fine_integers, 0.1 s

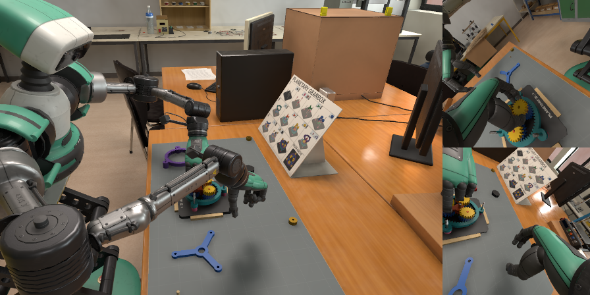R 568 -190 861, 0 1 -100, 76 64 0, 43, tips 15 18 125, 24 76 125, 6 76 126, -10 40 66, -22 39 60. L 458 -3 822, 0 -1 -100, 13 99 -1, 29, tips 15 -22 124, 24 -65 126, 7 -65 126, -10 -42 56, -22 -42 51. Base. Camera 401 -784 1377, 16 86 -49, 98 -17 2
56825,-19010,86058,-13229,-28463,-86,4263,1528,1809,12453,2393,7572,12518,643,7572,12584,-1006,3995,6604,-2160,3867,5990,45774,-291,82237,-2112,-31313,95,2867,1505,-2156,12443,2373,-6547,12571,679,-6499,12574,-1035,-4190,5616,-2168,-4165,5130,0,0,0

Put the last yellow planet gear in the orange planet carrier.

56810,-19010,86066,-13228,-28464,-87,4250,1517,1847,12453,2393,7589,12517,640,7579,12580,-1016,4028,6549,-2111,3918,5954,46050,-378,81543,-1970,-31242,26,1373,1603,-3249,12243,2292,-6126,12475,656,-5910,12372,-1009,-4170,5644,-2123,-4171,5144,0,-9,-2
